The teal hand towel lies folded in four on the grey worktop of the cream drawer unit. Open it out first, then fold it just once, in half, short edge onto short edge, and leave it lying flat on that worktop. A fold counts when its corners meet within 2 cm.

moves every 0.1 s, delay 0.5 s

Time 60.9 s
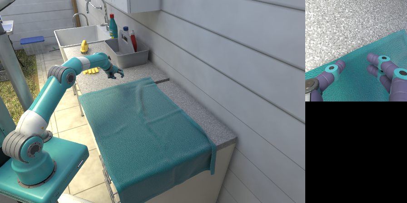C535 R444655535525577559595468502030t500477622i510522623m490522623e406603441

R498522499
R500514500
R499506504501499499500
R497502510504499498500
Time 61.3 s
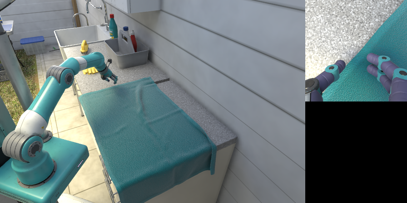C535 R434662532518586549595499468030t500477622i510522623m490522623e404605443

R494502519509498497500
R491502527514497496500m500499500
R490502532517496495500
R490502533519496494500
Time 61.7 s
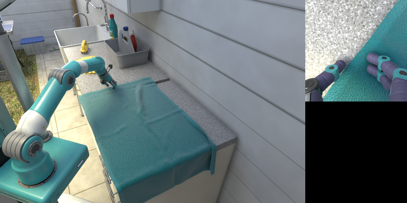C535 R433670532516587546594501465030t500477622i510522623m490522623e404609445

R489502533521496494500
R489502533522497494500
R490502533520497495500m500498500
R490502532517497496500
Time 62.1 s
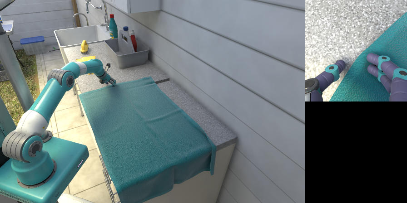C535 R430670541518579558595502468031t500477622i510522623m490523623e402610446

R491502528512497497500
R493501522m500498500
R495501514501499500500
Rm500498500
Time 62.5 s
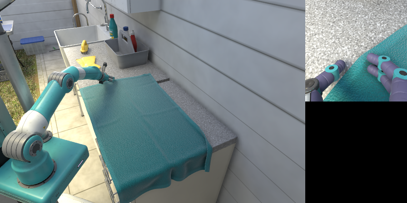C535 R426670555521558579596502473030t500477622i510522623m490523623e400615449

hold
Rm500497500
hold
hold
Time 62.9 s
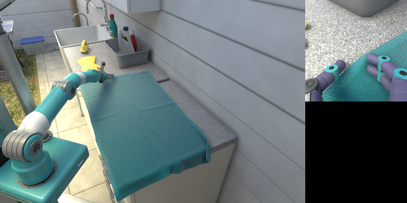C535 R423670565520547586597502476030t500477622i510522623m490522623e398627453

hold
hold
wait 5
R496493495501497497500t500495500i500505500m500503500
R491484487500494493500m500505500
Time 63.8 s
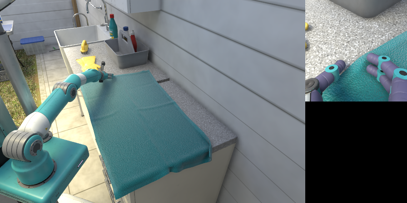C535 R423670566520547586597502477030t500477622i510522623m490521623e398630454

R479474476489489492500
R467471469476484493500
R455478467471480493500
R449489467473478494500
R446495469477477495500
R446496470480477495500
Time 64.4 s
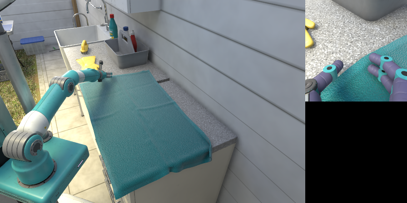C535 R421667563519546587598498480035t500474622i510525623m490523623e398622452

R455497475485480496500
R467498481490485497500
R483499489495492499500
R494499496498497500500
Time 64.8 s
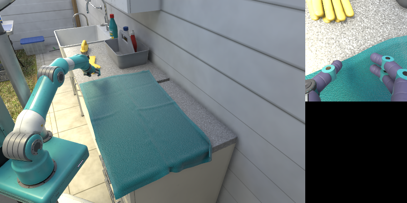C535 R401659548502574567598485514040t500473622i510527623m490526623e392606446

hold
hold
R501507500499500500500
R502514500
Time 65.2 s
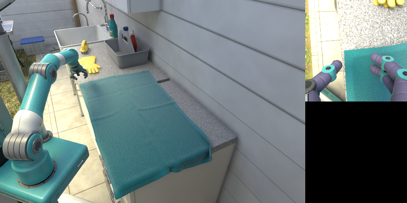C535 R384658538492585551590484541040t500473622i510527623m490526623e386602444

R503520500499501500500
R503522500
R501520500499500500500
R501517501
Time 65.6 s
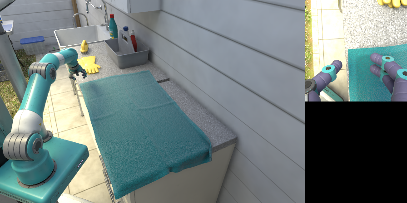C535 R384658538491586550589484542040t500473622i510527623m490526623e386601444

R505511503500500499500
R510504504502501499500
R512501505503501499500
R512500505504500499500
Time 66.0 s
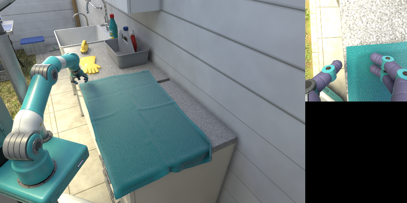C535 R385667538492587549590485541040t500473622i510527623m490526623e386604445

R512501506503500499500
R510501505502500499500t500507499
R507501504t500501500i500495500m500496500
R505501503501501499500t500500499m500495500
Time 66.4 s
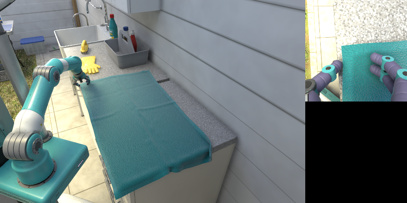C535 R388670539493586550590484541041t500471622i510527623m490526623e387606447

R504501502t500501500i500494500m500495500
R503501501i500494500m500495500
R501501501i500494500m500495500
Rt500504500i500494500m500495500
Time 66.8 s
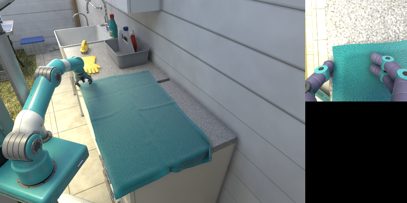C535 R390670541493585553590482541052t500461623i510527623m490526623e389607447

Ri500494500m500495500
Ri500494500m500495500
R501501500i500494500m500495500
Ri500494500m500494500
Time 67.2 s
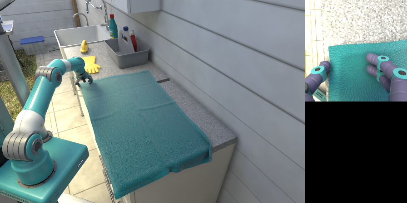C535 R392670541493584553590482540050t500455622i510520623m490520623e389607447

Ri500494500m500494500
Ri500494500m500494500
Ri500494500m500494500
Ri500494499m500493499
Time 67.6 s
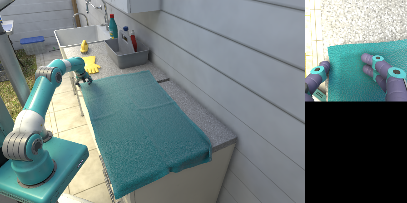C535 R391670541494584553590482540045t500455622i510513624m490515623e389608447

Ri500494499m500493499
Ri500495499m500493499
Ri500497500m500494500
Rm500494499
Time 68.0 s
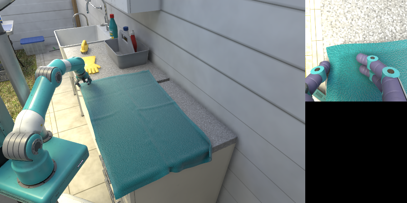C535 R391670541494584553590481540039t500455622i510506624m490510624e389607447

Rt500511500i500497498m500495497
Rt500524498i500488493m500487492
Rt500536494i500481488m500481488
R502501501t500538492i500483489m500482489
